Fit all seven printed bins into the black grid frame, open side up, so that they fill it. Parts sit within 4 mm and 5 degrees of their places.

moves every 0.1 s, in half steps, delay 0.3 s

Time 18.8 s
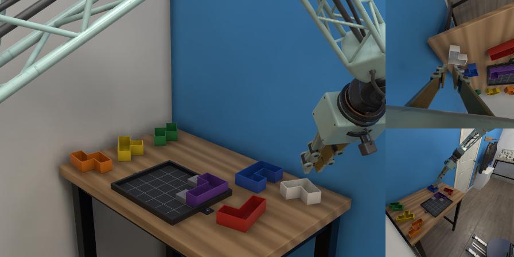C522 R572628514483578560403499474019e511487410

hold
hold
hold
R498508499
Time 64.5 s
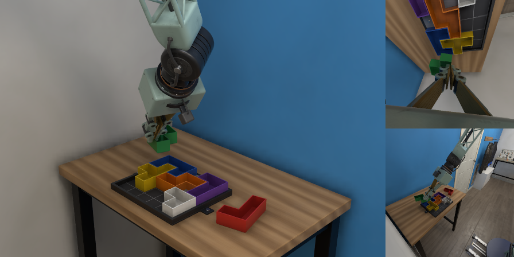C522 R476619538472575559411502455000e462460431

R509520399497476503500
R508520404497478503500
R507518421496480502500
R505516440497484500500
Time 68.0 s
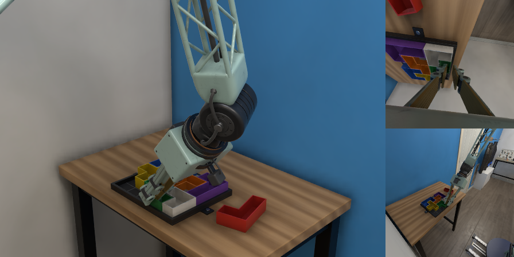C522 R479638498455576547428500431019e483467422

R522454492497496500500
R544462484499492502500
R566472476500488500500
R578484470498486499500
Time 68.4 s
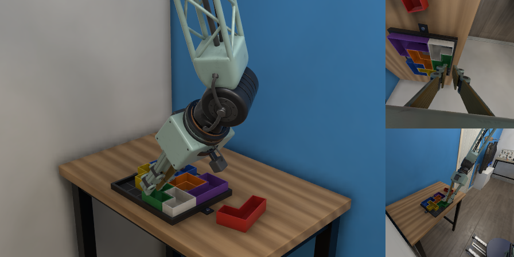C522 R480630497455576547428500431019e481462418

R582492468498484499500
R584498465498484499500
R586504467498486499500
R582512468498486499500
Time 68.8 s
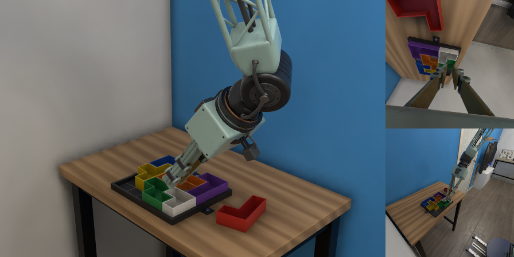C522 R494624492452577542435500424019e486461412

R578516470500486497500
R566516476500490497500
R549512480500492497500
R529510490
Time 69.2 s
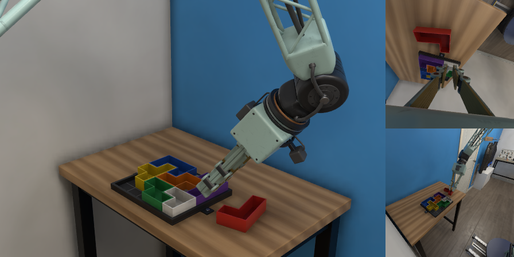C522 R513625484448578535444499417019e497468408

R514506496500498497500
hold
hold
hold
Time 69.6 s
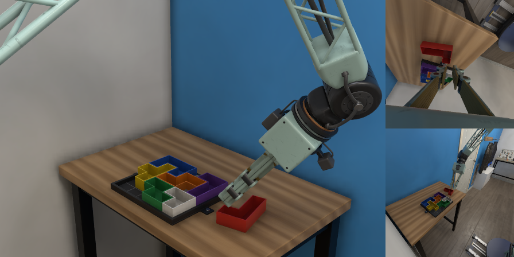C522 R523628480446578532449500414019e504474406

R500508500
R498516499500502500500
R498530499
R500538500
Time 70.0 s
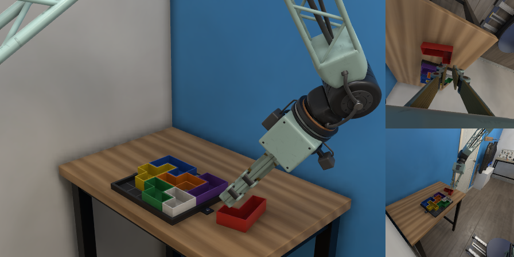C522 R523628480447579532449500414019e504474406

R500540500
R500532500
R500520500
R500512500
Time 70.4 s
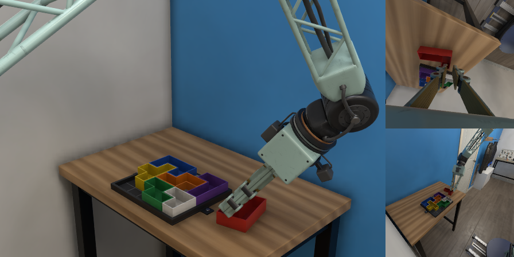C522 R523635480447578532448500414019e506477407

hold
hold
hold
R500500500500500500481
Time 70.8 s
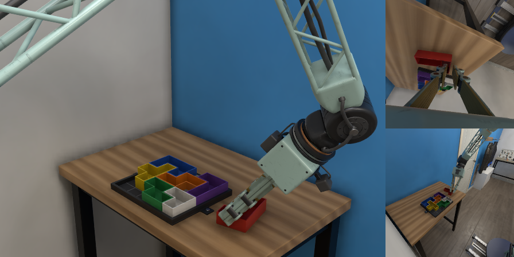C522 R522639480447578532448500414019e508481409

hold
hold
hold
R500492500
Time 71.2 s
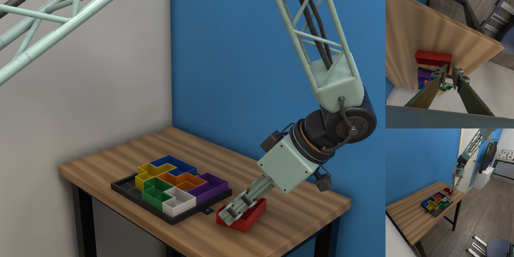C522 R522639480447578532448500415012e508481409

R500478500
R500462500
R500448500
R496444502497502500500
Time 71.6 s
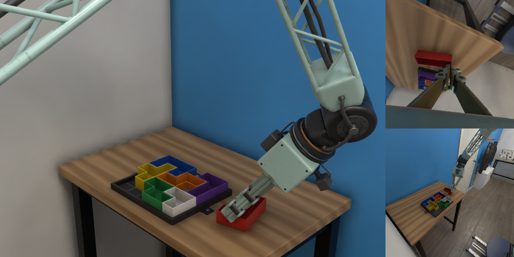C522 R523638480447578532448500415000e507480408

R491454505497504500500
R482468513493510499500
R468478521488520498500
R457482527488528496500
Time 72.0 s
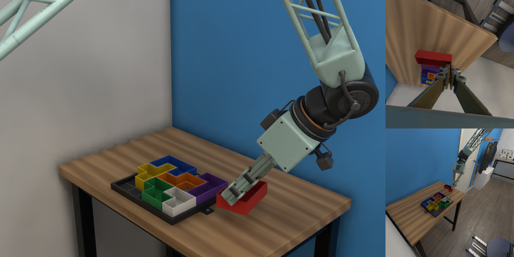C522 R522627480448579532447500415000e503473406

R452484531488530493500
R451488532486532492500
R450490534485532493500
R451490535487534494500
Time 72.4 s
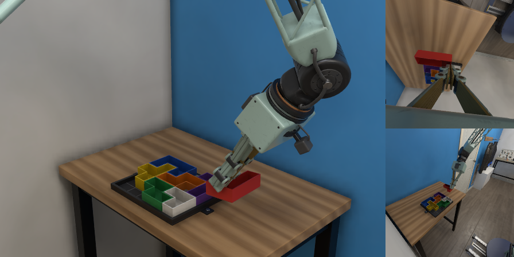C522 R515622485455583534433495426000e495464407

R454490535489534494500
R452494534491532492500
R454496535493534492500
R453496536493536492500
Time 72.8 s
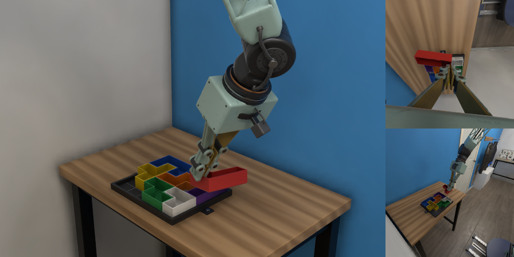C522 R504620493469588535416491446000e480454410

R454498535495534493500
R454500535496534492500
R457502537498534493500
R457500535501536493500
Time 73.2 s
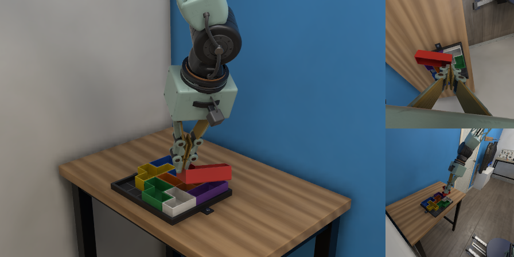C522 R493619501483591537404494471000e466448414

R460504534501536493500
R458506533503534493500
R458506536505534494500
R460508534505534494500
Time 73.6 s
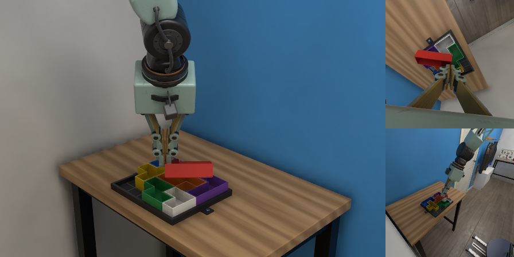C522 R484620509498592538400499498000e453444419

R461508533505534494500
R463510530508534493500
R466508526508530493500
R467506528511528493500
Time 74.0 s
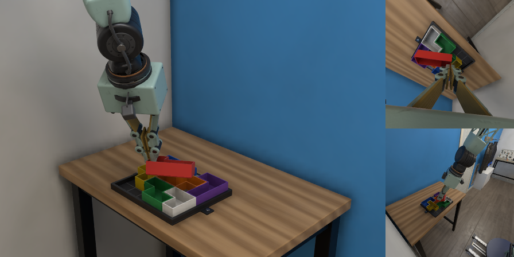C522 R475622516513591540403503525000e441444425

R466510526512530494500
R463508530513532493500
R465512528516532493500
R468512523516530493500
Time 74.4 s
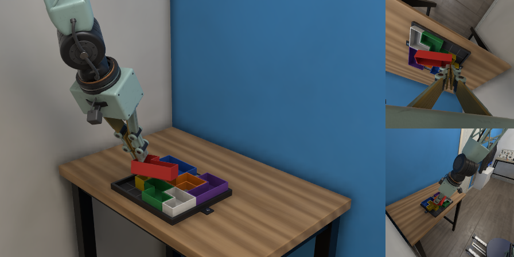C522 R468624522527587541412504548000e430446432

R475508518513524493500
R480506512509518495500
R487504507507510498500
R495502503
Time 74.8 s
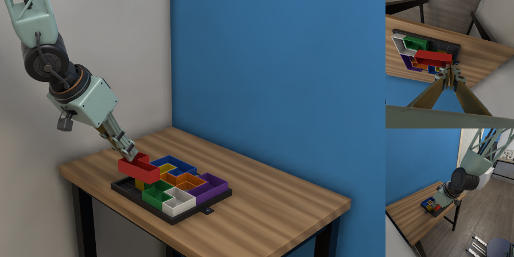C522 R461626528540581543426502567000e418451440

R497500500
hold
hold
hold
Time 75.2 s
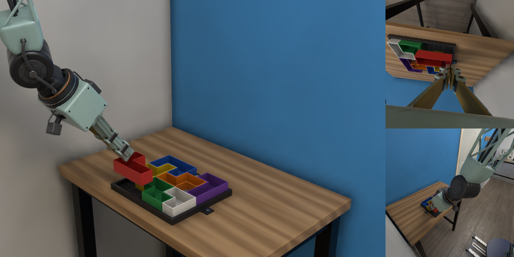C522 R458627530545578543431500572000e413454444

R502504501500502500500
R502508501
R499514502
R500518500
R500524500
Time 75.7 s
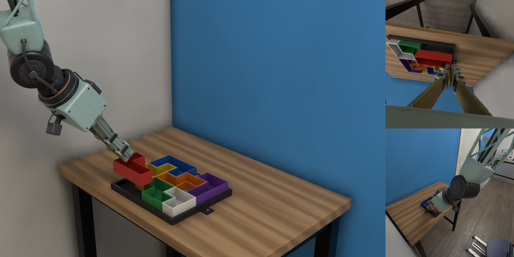C522 R458627530545578543431500572000e413454444

R500526500
R500524500
R500522500
R500520500
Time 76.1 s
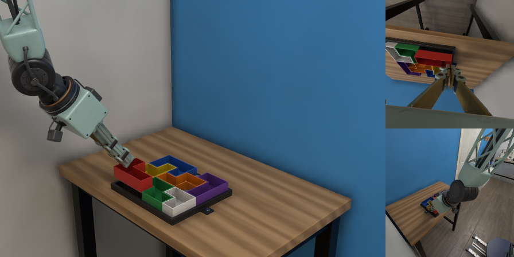C522 R458632530545578543431500572000e413457446

R500518500
R500512500
R500506500
hold
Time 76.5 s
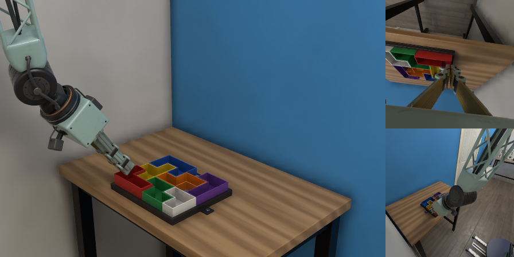C522 R458637530545578543431500572000e414461450

hold
R500500500500500500513
hold
hold
hold
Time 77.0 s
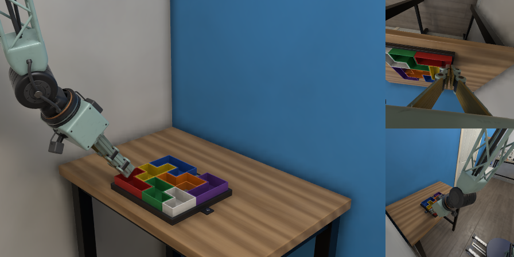C522 R458638530545578543431500572000e414462451

hold
hold
R500478500
R498456499
R496440492
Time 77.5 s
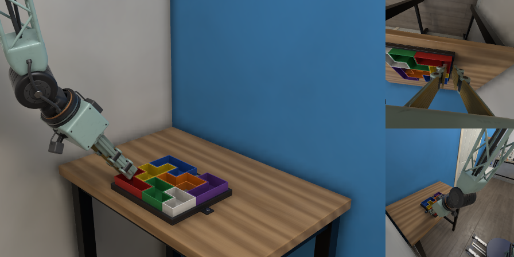C522 R458638530545578543431500572019e414462451

R495436483
R492428468
R486424450499502502540
R482430439497502500540
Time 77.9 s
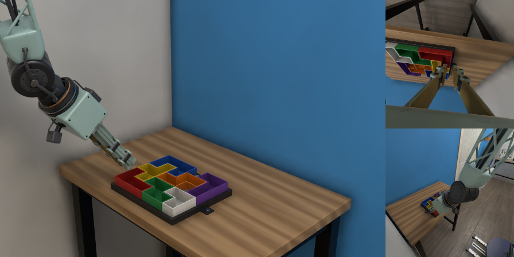C522 R458630529545578543431500572019e413456446

R481438434498500499540
R484454441498500499540
R488468452498502499540
R493484471497502500540
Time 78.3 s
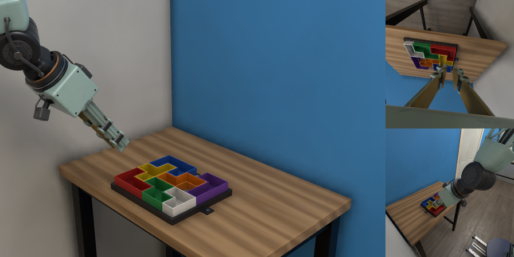C522 R455614519545578543431500572021e410441431

R497496485497502500540
R501500496499502502540
R500500500500500500540
R500500500498500499540
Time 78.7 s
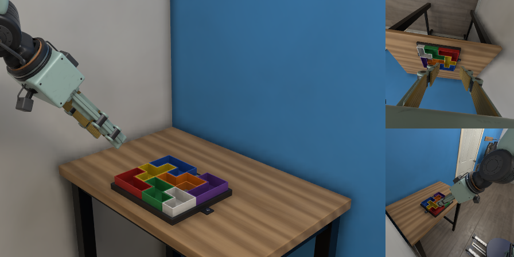C522 R452606509545578543431500572077e407433421

R500502500498500499540
R500500500500500500540
R500500500500500500528
hold
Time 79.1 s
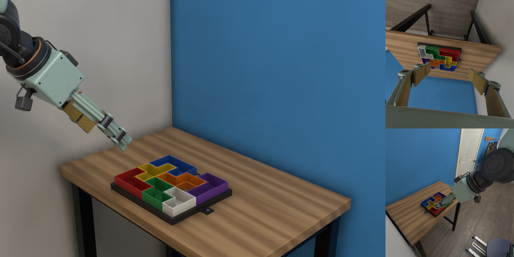C522 R452605508545578543431500572134e407433421

hold
hold
hold
hold
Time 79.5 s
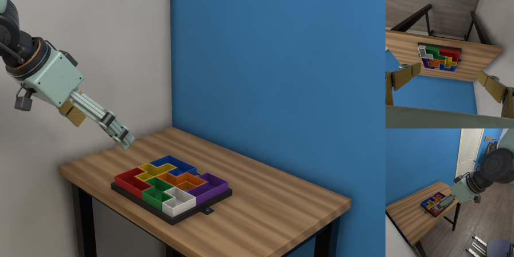C522 R452606508545578542431501572176e407433421

hold
hold
hold
hold
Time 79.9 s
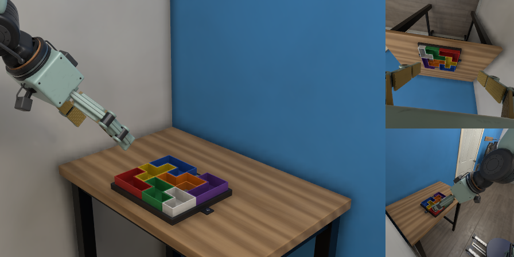C522 R452606508545578542431501572176e407433421

hold
hold
hold
hold
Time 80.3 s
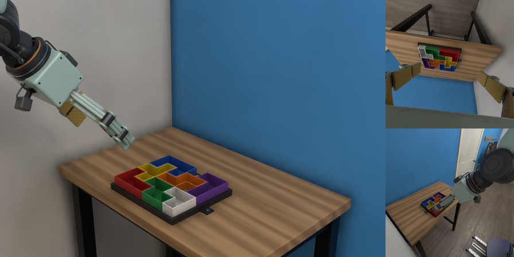C522 R452606508545578542431501572176e407433421

done
